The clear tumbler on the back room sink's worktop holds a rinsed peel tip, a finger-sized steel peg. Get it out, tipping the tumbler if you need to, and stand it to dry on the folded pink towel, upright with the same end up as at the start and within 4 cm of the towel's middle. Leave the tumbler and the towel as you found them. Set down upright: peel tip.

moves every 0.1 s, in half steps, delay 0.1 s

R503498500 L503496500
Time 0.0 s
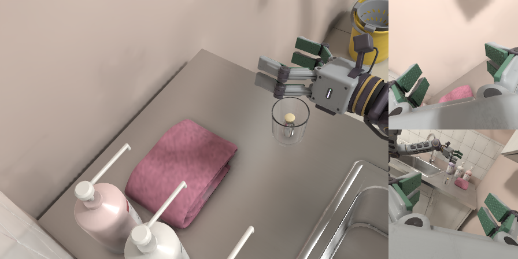C556 R590629500458507410410488541112e705664530 L520625367424507564561539568112e646669297

L500500500497500497500
L495506497491502492500
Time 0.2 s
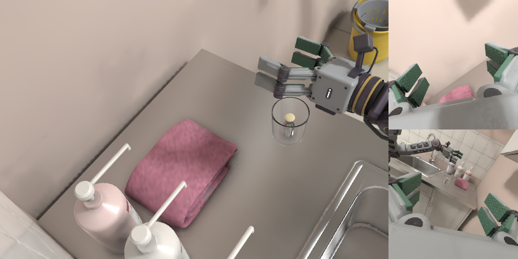C556 R590629500458507410410488541112e705664530 L520625367424508564562539568112e646669296

L492512496487504487500
L490516498482506484500
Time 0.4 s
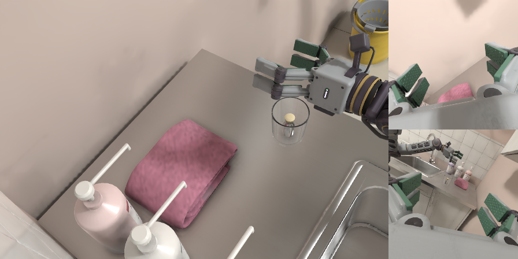C556 R590629500458507410410488541112e705664530 L519626367425513565564540566112e645668295

L493520498478506480500
L497520500475504476500
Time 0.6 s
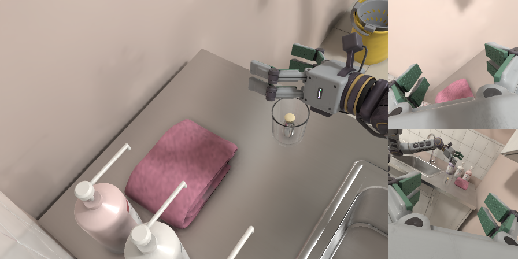C556 R590629500458507410410488541112e705664530 L518629366428525565569540560112e639662291

L501522502474504475500
L506520500474504475487e455446468
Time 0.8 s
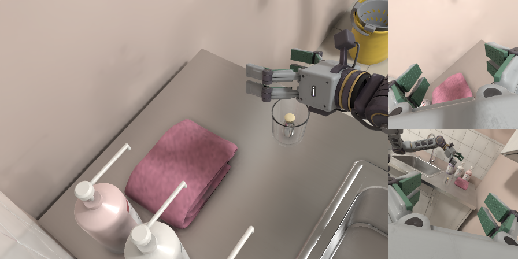C556 R590629500458507410410488541112e705664530 L517632367432538563574539555112e634657287

L511520501475504476500e457446473
L513520503474504478475e453458482
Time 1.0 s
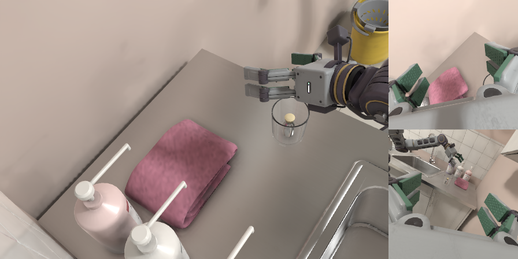C556 R590629500458507410410488541112e705664530 L518634367437549560578537551101e630652284

L515520503472504476500e449464488
L517518501474504475488e445470494
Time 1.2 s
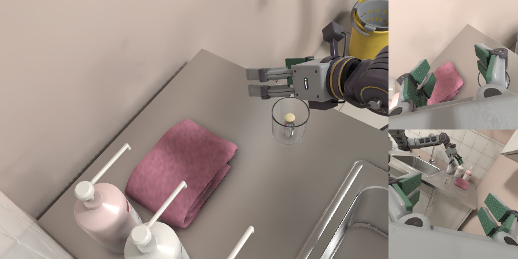C556 R590629500458507410410488541112e705664530 L519636367441558557581536547086e628650284

L518518503475504476500e448470497
L518522503474502475483e448460494
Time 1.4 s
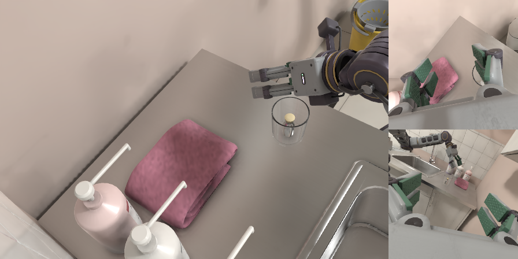C556 R590629500458507410410488541112e705664530 L520639367448568552584532543074e623647283

L520522502472502476500e448458497
L521522503472502476482e443466503
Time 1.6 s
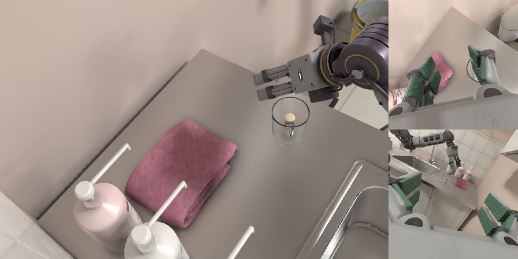C556 R590629500458507410410488541112e705664530 L523642367457579543588528538062e615641282

L521522503474502475500e443468506
L520524502475502476482
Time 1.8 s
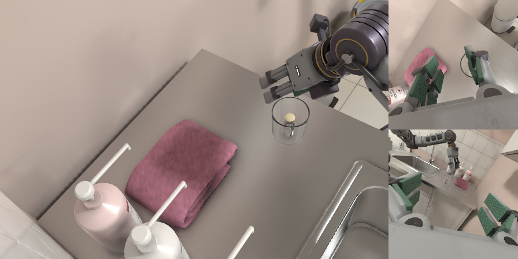C556 R590629500458507410410488541112e705664530 L524645368465587535591523535048e610638283

L520524502475502476500
L520526502474502475483
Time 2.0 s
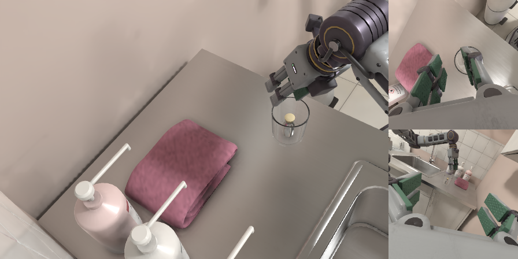C556 R590629500458507410410488541112e705664530 L526648368470591529592519533035e607637283

L518526503474500475500
L515528503475500474500
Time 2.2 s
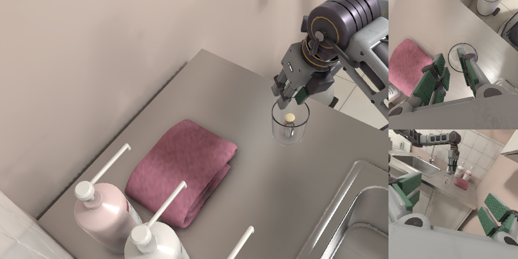C556 R590629500458507410410488541112e705664530 L527651368479596520594514531023e602632284

L514528501478500477500
L511524501480500480500
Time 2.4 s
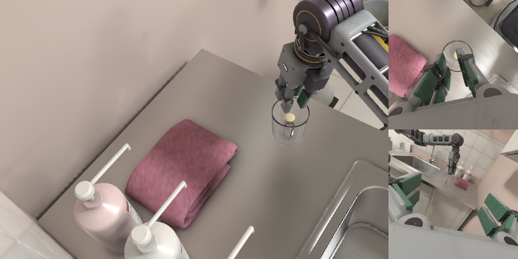C556 R590629500458507410410488541112e705664530 L529655368491599509595506530023e595625286

R504496499 L510518499484500484500
L507512499488500489500
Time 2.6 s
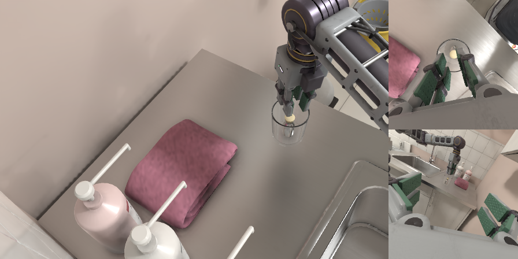C556 R590629500458507410410488541112e705664530 L529657369496600504595503530023e593623287

L506506500494500492500
hold
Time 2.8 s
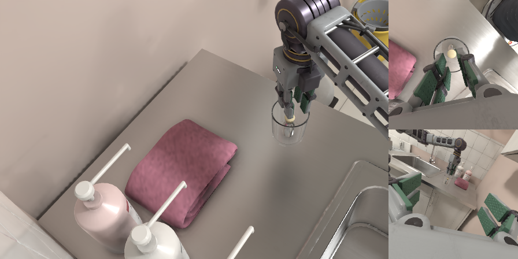C556 R590629500458507410410488541112e705664530 L530659368500600501595500530023e590620288

hold
hold
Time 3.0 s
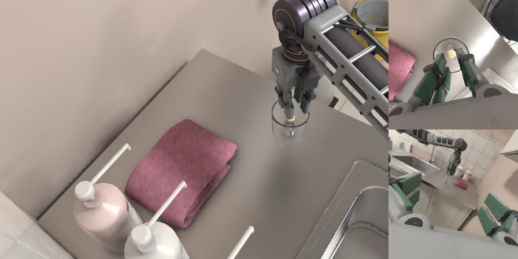C556 R590629500458507410410488541112e705664530 L530659368501600500595499530023e589620289

hold
hold
L506494500
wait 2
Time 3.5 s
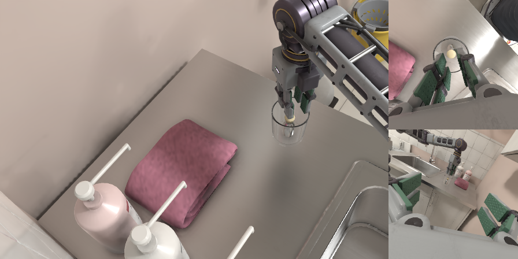C556 R590629500458507410410488541112e705664530 L530659369500600500596499530023e590620289

hold
L500506503
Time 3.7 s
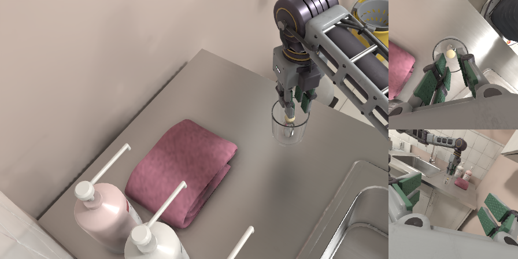C556 R590629500458507410410488541112e705664530 L530658369500600500596500530023e590620289

L495514507
L497518505
